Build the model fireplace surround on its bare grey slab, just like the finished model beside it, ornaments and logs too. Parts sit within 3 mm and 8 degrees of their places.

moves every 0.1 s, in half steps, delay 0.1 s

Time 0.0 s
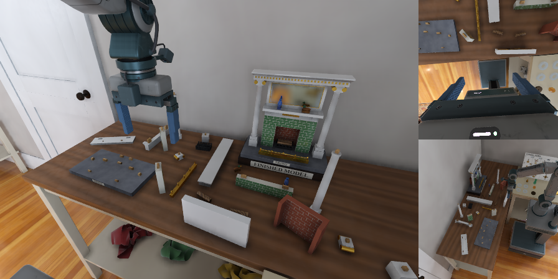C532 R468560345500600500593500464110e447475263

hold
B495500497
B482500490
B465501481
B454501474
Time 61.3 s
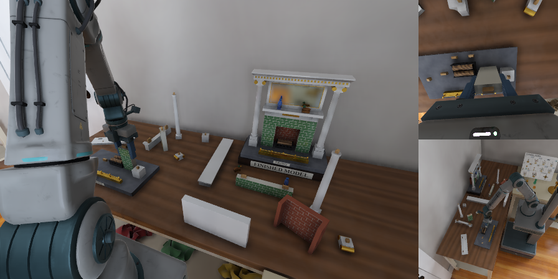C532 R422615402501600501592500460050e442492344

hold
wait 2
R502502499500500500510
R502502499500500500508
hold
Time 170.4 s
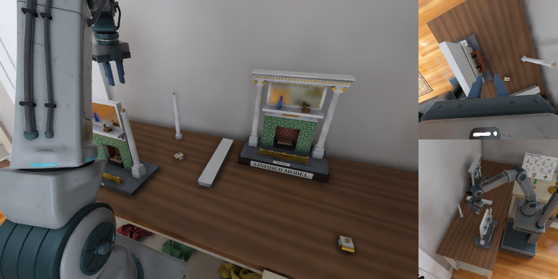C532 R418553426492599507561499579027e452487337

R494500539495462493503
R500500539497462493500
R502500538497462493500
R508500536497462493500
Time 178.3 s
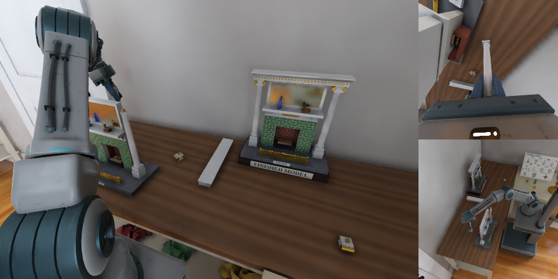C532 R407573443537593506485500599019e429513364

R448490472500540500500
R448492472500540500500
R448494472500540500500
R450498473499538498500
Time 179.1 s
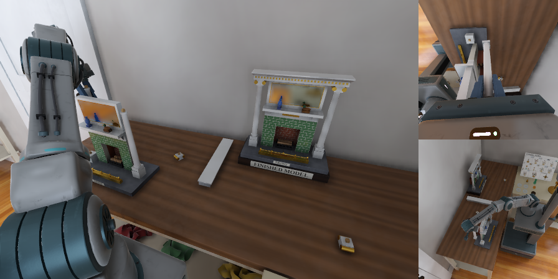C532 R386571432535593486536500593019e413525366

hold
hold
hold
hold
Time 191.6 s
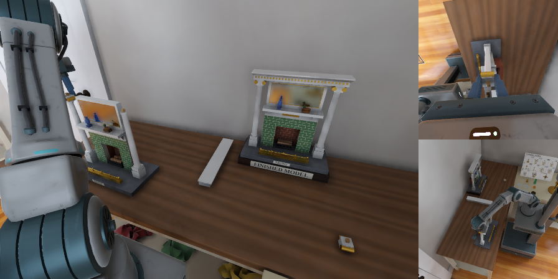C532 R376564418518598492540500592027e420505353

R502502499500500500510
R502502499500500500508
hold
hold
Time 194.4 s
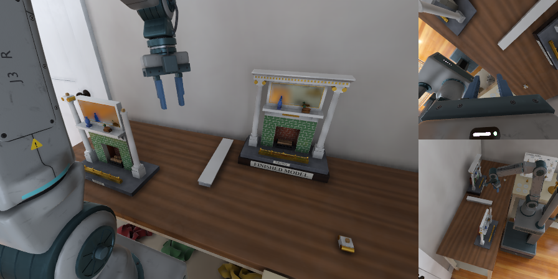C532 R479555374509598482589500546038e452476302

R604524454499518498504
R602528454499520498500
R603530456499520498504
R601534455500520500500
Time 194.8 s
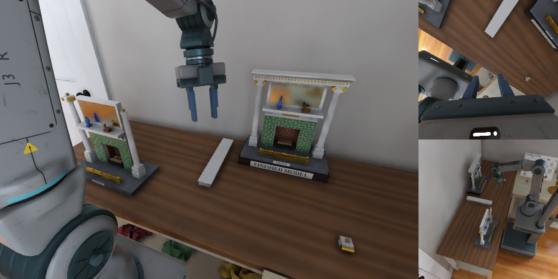C532 R500560364506598481594500534043e455476302

R599538458500520500500
R599542458499520498500
R598544459499518498500
R595548457499518498500
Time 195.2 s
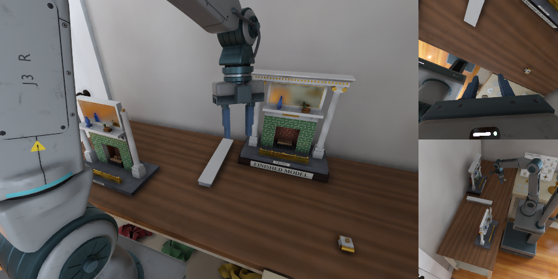C532 R521568356504598480598500520043e461478308

R595550457500520500500
R594554460500520500500
R592558461499520498500
R590560462499518498500
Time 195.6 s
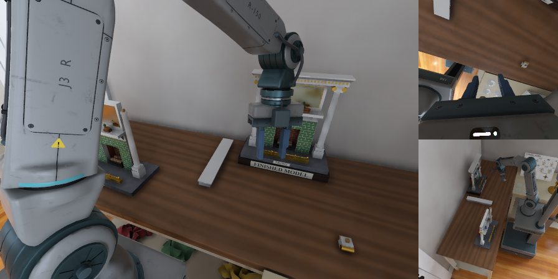C532 R540579348500598479600501506043e472482316

R588562462499520498500
R586566463500520500500
R585570464502520499500
R582570463501518497500
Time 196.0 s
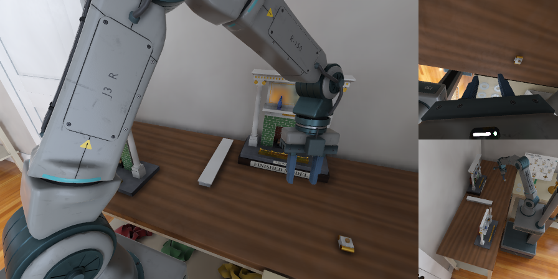C532 R558592340497598479600501492043e487490324

R582572463499518498500
R579574466499520498500
R577578467499520498500
R573574468499516498500
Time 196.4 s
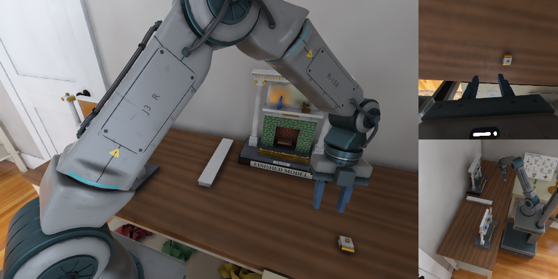C532 R575608333495598480598500478043e503501328

R566568471500512500500
R554556478
R536540483
R519520493501500497500
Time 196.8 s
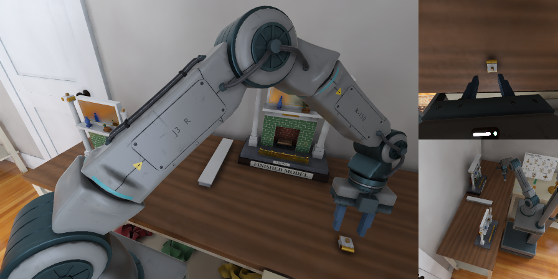C532 R588621327493598480596501471043e517515328

hold
hold
hold
R500500500
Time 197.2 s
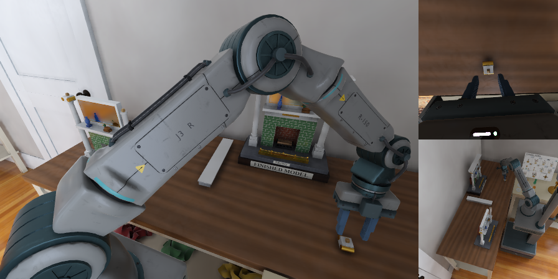C532 R589622327494598480596500471043e519517327

hold
R501510502
R503526503502502499500
R503540503
R502544499
R500538500
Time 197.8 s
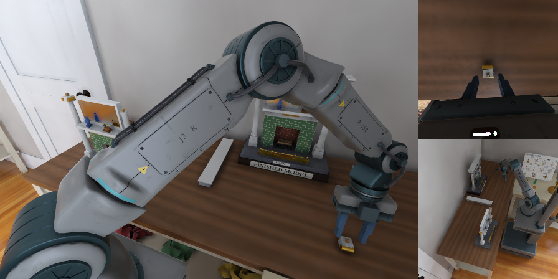C532 R589627327494598481595500470043e521520328

R500532500
R502520499
hold
R500502500
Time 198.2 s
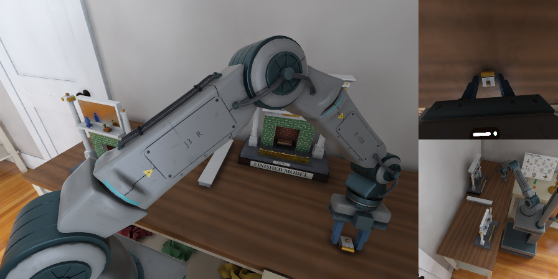C532 R590634327494598481595500470043e523524328

R498500501500500500460
R500500500500500500460
R500500500500500500460
R500500500500500500490
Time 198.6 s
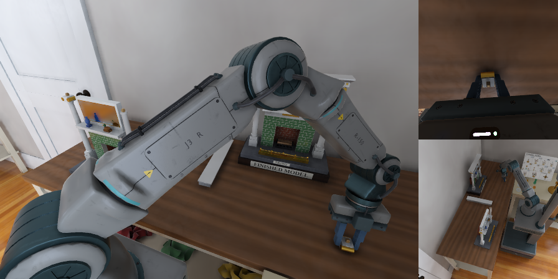C532 R590634327494598481595500470027e523524328

R500500500500500500490
R500500500500500500490
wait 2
R494480502498496501500
R485460506498492501500
R461444520498486501500
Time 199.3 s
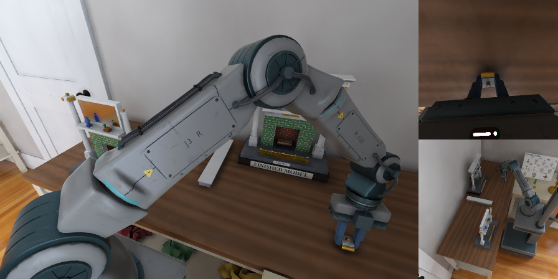C532 R589632328494598480596500472027e523523328

R435444532500480500500
R418446544500474500500
R409450547500472500500
R408452550499472503500
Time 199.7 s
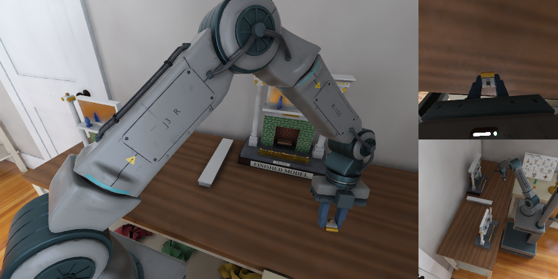C532 R576620334498598480599499487027e512510330

R406452551499474503500
R408452550501474502500
R407452548500474500500
R407452548500472500500
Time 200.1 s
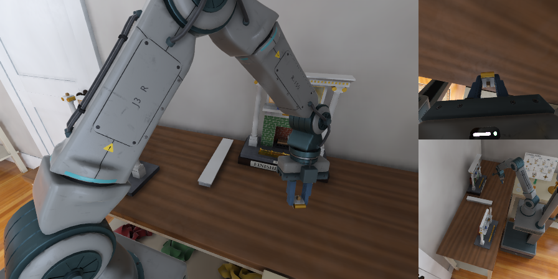C532 R557611344502598480600500506027e496498330

R408452550498472501500
R408452550499472503500
R408452550501474502500
R408452550501474502500
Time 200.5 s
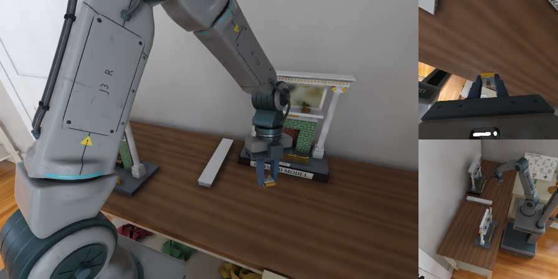C532 R537601354505598480597500526027e481488327

R408452550500474500500
R408454550500472500500
R408452550500472500500
R408452550501472502500
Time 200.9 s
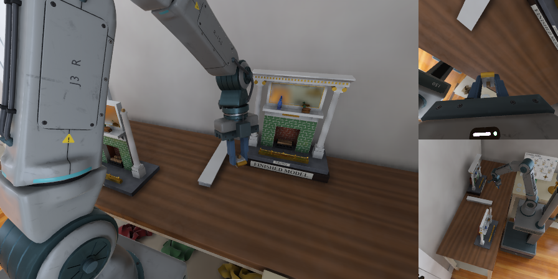C532 R518591364510598481590499544027e469482321

R408452550499474503500
R409454552498474501500
R409452552500472500500
R408452550500472500500
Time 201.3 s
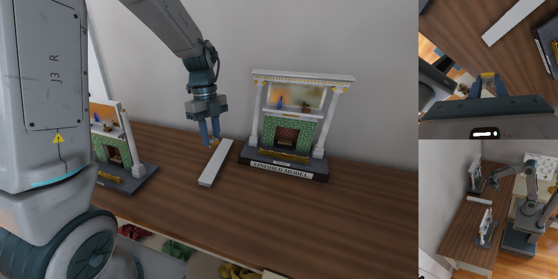C532 R499581375513598483580500560027e461480316

R408452550501474502500
R409454552501474502500
R409454552500472500500
R408452550500472500500
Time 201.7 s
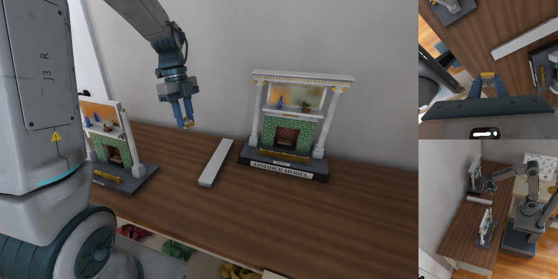C532 R480571385516598486567500575027e455478314

R409452552500472500500
R409454552501474502500
R409458552501474502500
R410466549500476500500
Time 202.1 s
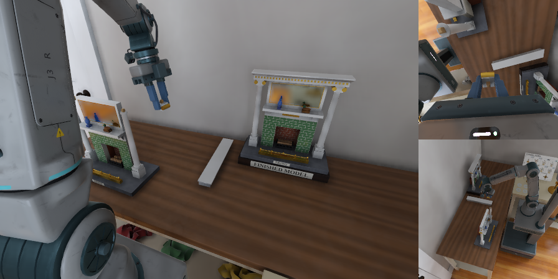C532 R461562395518598489551500586027e452479316

R415476547500478500500
R431492538500486500500
R450502526
R473504513
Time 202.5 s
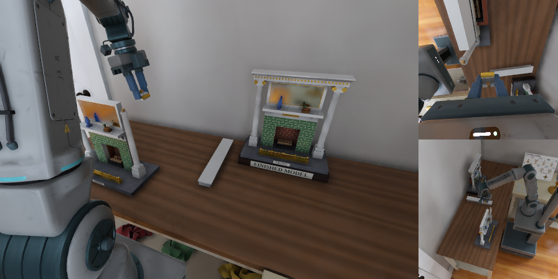C532 R445558403519598492539500592027e449481323

hold
hold
R502500499
R499500498
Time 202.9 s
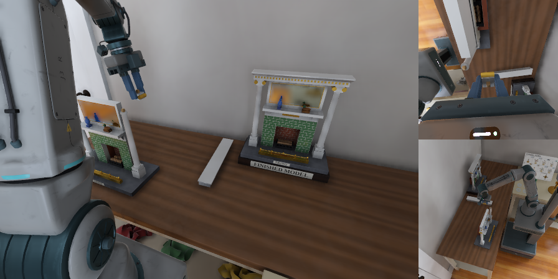C532 R443558404519598492540500592027e448482325

R488502486
R475502471
R467502461501498502500
R465502460
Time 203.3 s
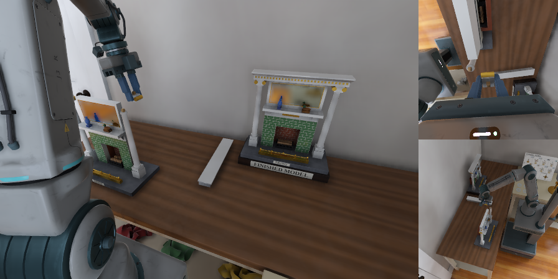C532 R440558401519598492539500592027e448481323

R468504463
R473506470500500500500
R482510481
R492514490
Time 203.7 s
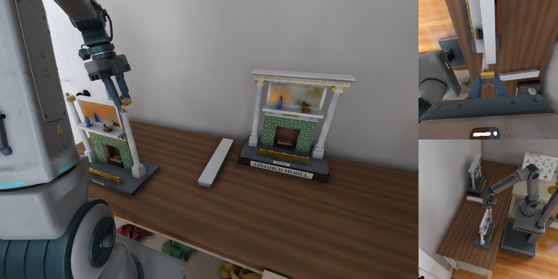C532 R434559394519598492539500592027e447479317

R499514496
R499512498
R500510500
R500512500
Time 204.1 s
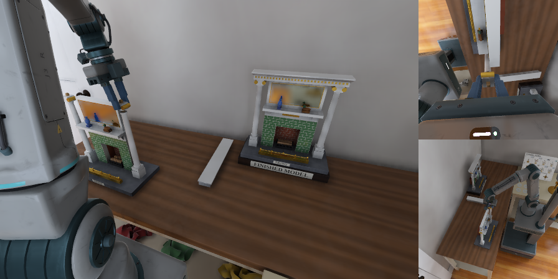C532 R433562393519598492539500592027e446479317

R500512500
R500510500
hold
R500502500
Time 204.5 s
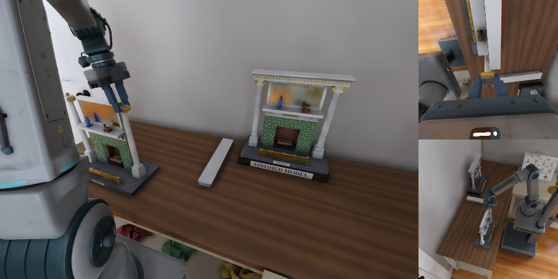C532 R433564393519598492539500592027e446479318

hold
hold
R500502500500500500510
R500502500500500500508
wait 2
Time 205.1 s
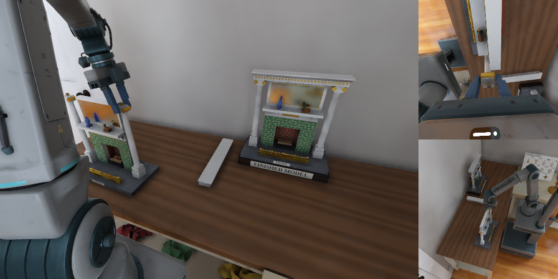C532 R433565393519598492539500592035e446479318

R502488499500502500500
R503470501500506500500
R512448502500514500500
R527430504500524500500
R553428509500534500500
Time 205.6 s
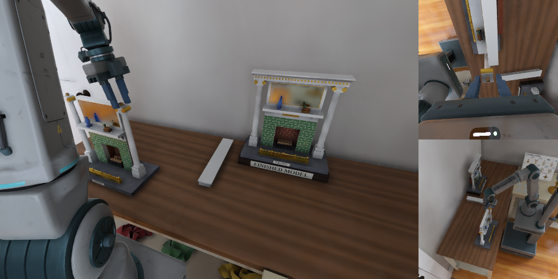C532 R434559393518598491543500590035e446479317

R576440512500538500500
R593460517500538500500
R603478519500538500500
R605496520499538498500
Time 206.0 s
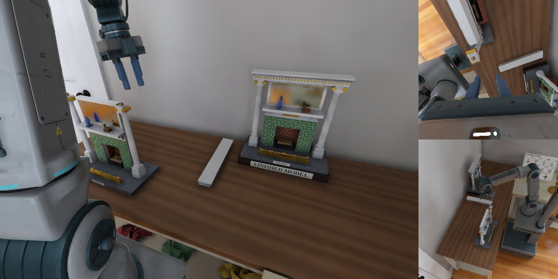C532 R447547396515598487564500577035e449479316

R603516521499538498500
R596536519500538500512
R589554518500538500500
R579568514500538500519e517518543
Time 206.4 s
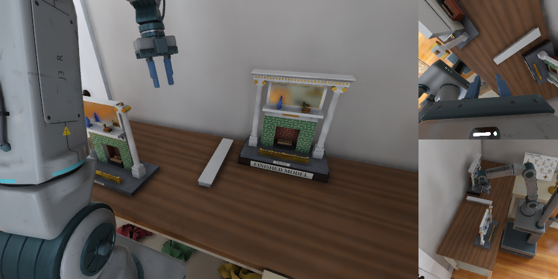C532 R468549400512598483582500557039e454481323

R570580513499538498500e518520545
R561588512499538498510e521522546
R556592512502538499500
R551594510502538499500
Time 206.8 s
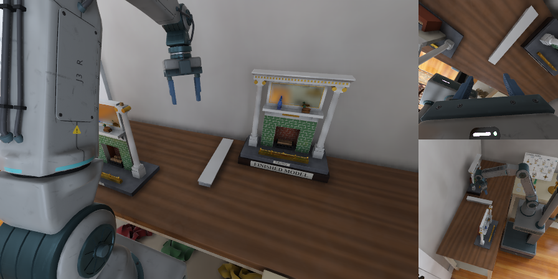C532 R483565403507598480595500532068e459485332

R544596508500538500500
R542600509500538500500
R541602510500538500500
R537600507502538499500
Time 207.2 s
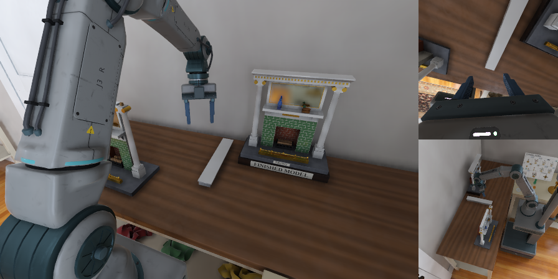C532 R493585405501598479600500505068e464492342

R533602506502538499500
R531600507502536499500
R528596506500532500500
R524580506500526500500
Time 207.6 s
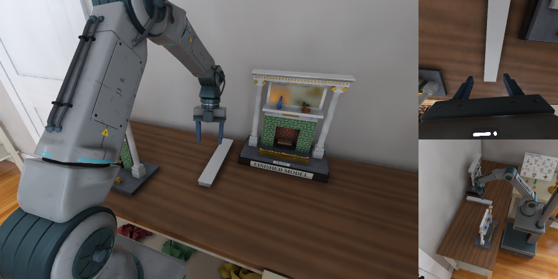C532 R500606407496598480598500478068e470501352

R519560503500516500500
R512536504
R504516500
hold
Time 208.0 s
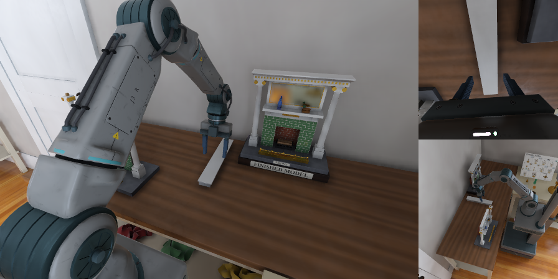C532 R504619408493598480594500466068e474508358

hold
hold
R507508519502500499500
R515516537
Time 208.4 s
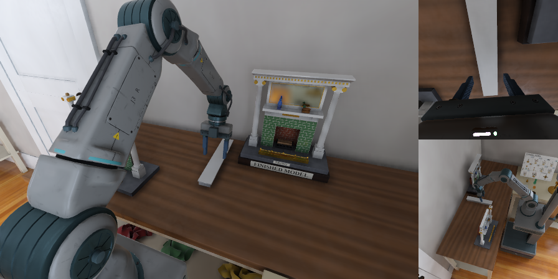C532 R504619408493598480594500466068e474508358

R519528546
R515536543
R509544529
R504546511
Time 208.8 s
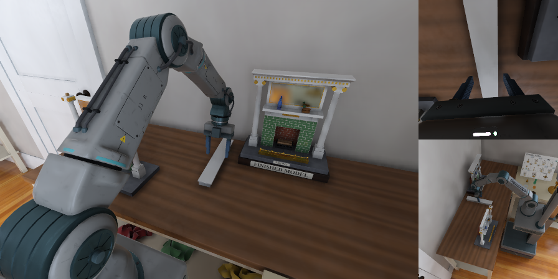C532 R507624416493598481594500466068e477516364

R503540501
R500530500
R500516500
R500506500
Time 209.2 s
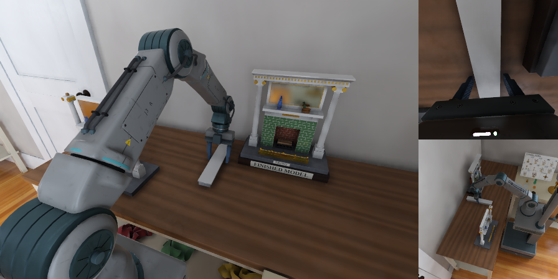C532 R508632417493598481594500466068e478522367

hold
R500500500502500499460
R500500500502500499460
R500498500500500500460
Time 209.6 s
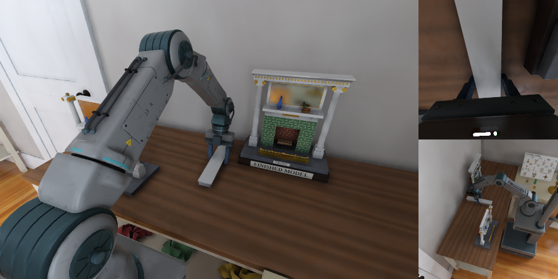C532 R508633417493598482594500466051e478522367

R500498500500500500490
R500498500500500500490
R500498500500500500490
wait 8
R496478500500504500500
R488458503498508501500
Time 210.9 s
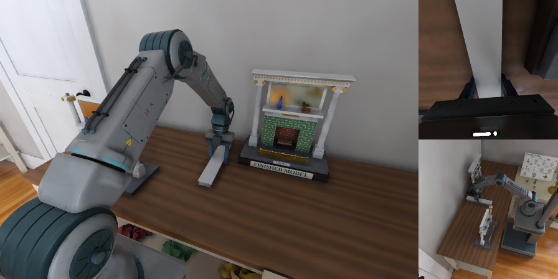C532 R508633417493598482594500466052e478522367

R470440510500518500500
R448436521500528500500
R431434528500534500500
R421436529500536500500
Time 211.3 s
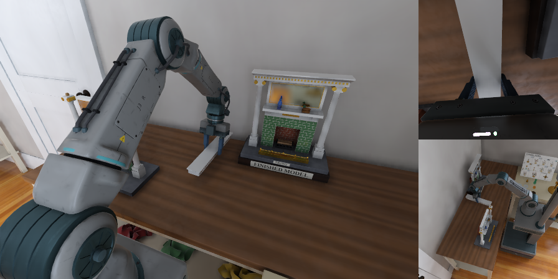C532 R500621420490598483588500452052e474516365

R419438530500538500500
R418438531500538500500
R418436531500538500500
R419436528500538500500
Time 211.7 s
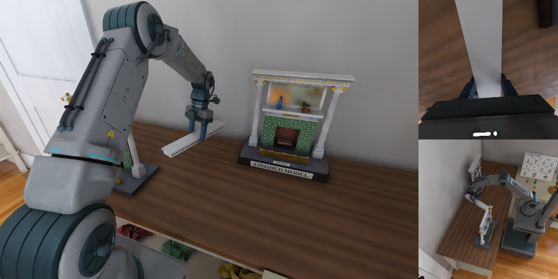C532 R483609426486598485572500430052e465510363

R419436524500538500500
R418436520500536500500
R416434517500536500500
R416432512501538502500
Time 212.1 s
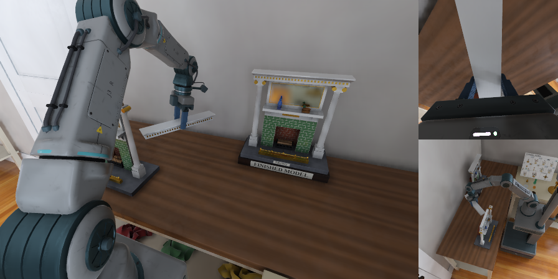C532 R467596431483598489551499414052e456505360

R421434506501538502500
R421432502502538499500
R419432496500538500500
R418432490500536500500
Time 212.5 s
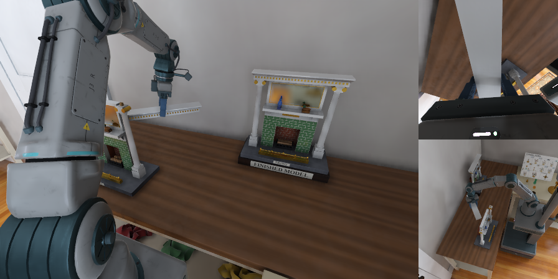C532 R450583432481598495525500403052e448499353

R420432485500536500500
R422432482500538500500
R422432477500538500500
R425432474500538500500
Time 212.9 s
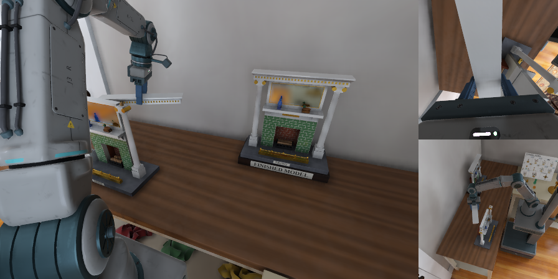C532 R433569429480598500499500400052e440492344

R425432474500536500500
R423436475501536502500
R420446478501534502500
R423460481500532500500
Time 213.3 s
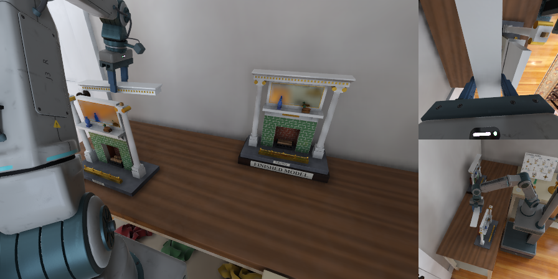C532 R418556423480598505473500404052e435487334

R435478488500520500500
R450496494500510500500
R474502500e484502498
Re490502497
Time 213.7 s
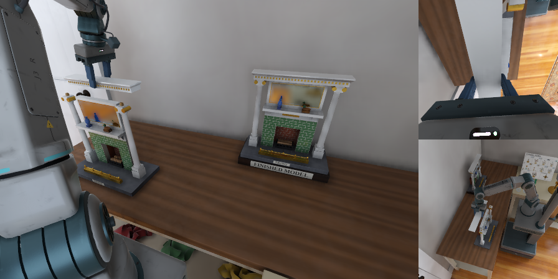C532 R405553421482598507460500408052e431486330

hold
hold
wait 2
R501500497
hold
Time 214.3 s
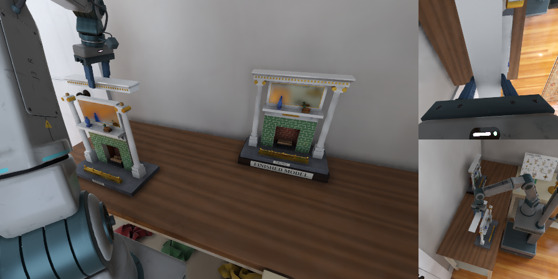C532 R405553421481598508461500408052e430486330

hold
R500498500
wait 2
R498500479
R497500460
